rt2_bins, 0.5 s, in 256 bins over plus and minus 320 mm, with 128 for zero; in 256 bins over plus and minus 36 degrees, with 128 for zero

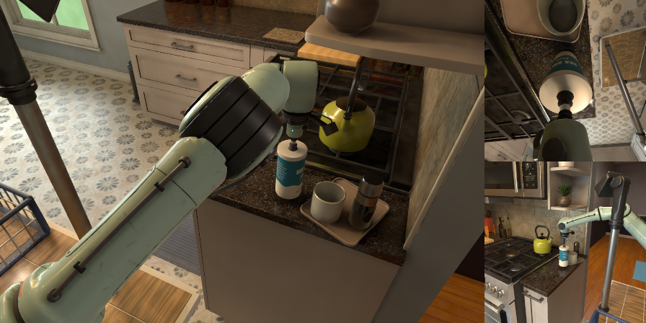R 419 619 168, 1 3 -100, 0 -100 -3, 0. Camera 592 -55 691, -33 70 -63, 90 43 0

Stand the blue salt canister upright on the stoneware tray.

0 154 154 128 138 123 128 255
